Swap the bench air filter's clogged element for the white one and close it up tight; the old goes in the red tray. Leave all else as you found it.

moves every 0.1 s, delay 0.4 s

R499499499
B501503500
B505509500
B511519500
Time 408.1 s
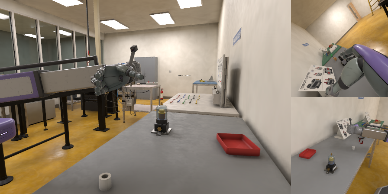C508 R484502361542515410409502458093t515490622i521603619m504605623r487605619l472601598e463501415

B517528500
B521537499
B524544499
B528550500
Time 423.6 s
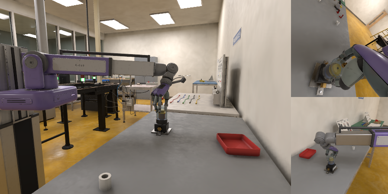C508 R522547468500600500436501423050t515515622i524580623m506579623r492529570l484530560e511495489

R501499498500449500500t495521495i500488499m501488497
R500499499500443500500t496529492i500484499m501484496r500501498
R500499499499442499500t500536488i499482498m501481494
R499499499500442499500t502538488i499480498m500478494r500501498
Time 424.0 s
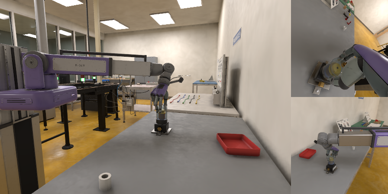C508 R522547469500600500461500408050t520515622i523581623m505579623r492528566l483531557e502495492

R498499499500442499500t503539487i498480497
R498499499500442499500
R498499499500442499500t503537488i498481497m500479494
R498499499501443499500t503534489i498482497m500480494
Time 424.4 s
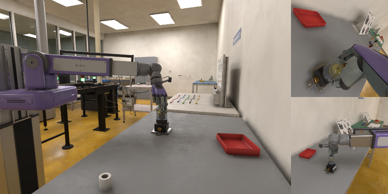C508 R522547468499600500536501407050t514514622i524579623m506579623r492529565l483531556e482495488

R499499498501443499500t503531491i499484498m500481495
R499499498501443499500t502527493i499486499m500483496
R499499498502442499500t501524494i499487499m500485496
R499499499502443500500t500522495i498488499m500486497
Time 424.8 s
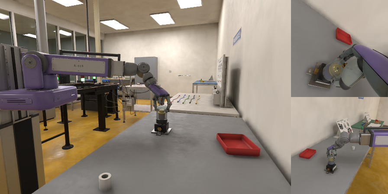C508 R522547469499600499592501460050t514515622i524580623m506579623r492529564l483531556e470494473

R499499499502442500500t500521495
R499499499502442500500t500523495i498487499m500485497
R499499499502442500500t501529492i499484498m500482495
R499499499501442501500t502534490i499481498m500480495
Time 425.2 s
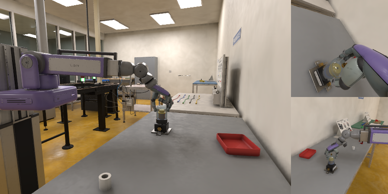C508 R522547468500600499593501537050t515515622i524580623m506580623r492529564l483531556e474494456

R500499499501442501500t502536489i498480498m500478494
R499499499501442501500
R499499499500444501500t502535489m500479494
R500499499500455502500
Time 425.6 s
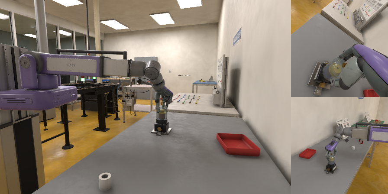C508 R522547468501600499540500592050t515514622i524580623m506579623r492529564l483531556e492495446

R500499498500469502500t503538487i498480497m500478493
R500499498500485502500
R499499499500494501500
R499499499t502535489m500479494
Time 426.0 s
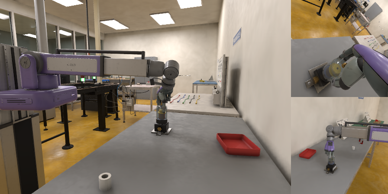C508 R522547469502600500465501594050t515514622i524580623m506579623r492529564l483531556e511495448

Rt501532491i499482498m500481495
Rt501529492i499485498m500483495
Rt500515497i499492499m500491498
Rt501500500i499500500m500499500r500499500
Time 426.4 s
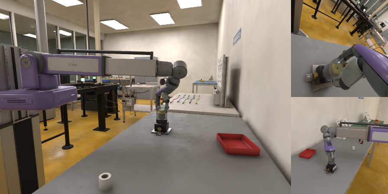C508 R522547469501600500447500585050t515515622i524580623m506579623r492529564l483531556e515495450

Rt500499500i499500500m500501500r501500500
Ri500501500r500500499
R499499499500503500500t500499500r500501500
R499499499500509500500i500501500m500501500r499500500
R499499499500522500500t500495500i500504501m500504500
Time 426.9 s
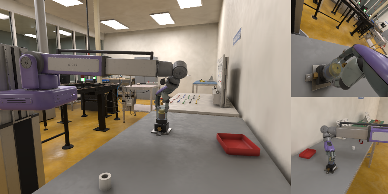C508 R522546468500600500447500585054t515513622i524582623m505581623r493529564l483531557e515495450

R499499499500540500500t500494499i500507500m500507499r499500505l499501504
R499499499500552500500t500496500r500499506l500500505
R498499500501558499500i500502500m501503500r499502509l500500510
R498499500501560499500t500501500i500499500m501500500r499502508l500501507
R498499500500560499500i500498500l500501508
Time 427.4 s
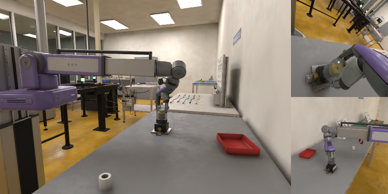C508 R522547468500600500465500594060t515510622i524585623m505584623r492529565l483531557e508495447

R499499500500559499500m500499500r500501503l500500504
R498499500500559499500r500501502l500500504
R498499500500559499500
R498499500499560499500l500501502
